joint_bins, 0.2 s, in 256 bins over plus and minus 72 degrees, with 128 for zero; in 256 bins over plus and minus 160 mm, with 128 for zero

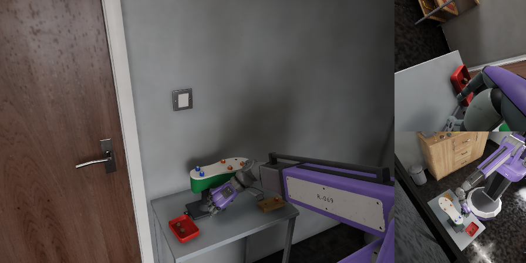R joints 4 68 94 50 -67 -137, 628 98 59, 42 14 -90, -24 97 4, 14, tips 15 24 122, 15 71 123, 6 36 87, -8 31 78, -18 32 70. Torso joints 694. Base. Camera -52 488 755, 83 -39 -41, -43 -90 -2

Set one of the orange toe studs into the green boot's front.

136 130 133 123 120 133 38 128 128 128 128 128 128 128 128 128 128 128 128 128 128 128 128 128 128 128
